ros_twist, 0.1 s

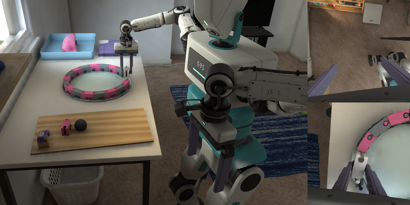R 233 -643 82, 0 0 -100, 97 -26 0, 38. L 319 353 276, 0 0 -100, 0 -100 0, 128. Base. Camera 663 817 821, -33 -78 -53, -93 36 3

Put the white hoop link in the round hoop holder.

right_twist: {linear: {x: -0.011, y: 0.009, z: -0.020}, angular: {x: 0.00, y: 0.00, z: 0.00}}
right_gripper: {position: 0.000}
left_twist: {linear: {x: 0.000, y: 0.000, z: 0.000}, angular: {x: 0.00, y: 0.00, z: 0.00}}
left_gripper: {position: 0.128}
cmd_vel: {linear: {x: 0.000, y: 0.000}, angular: {z: 0.00}}
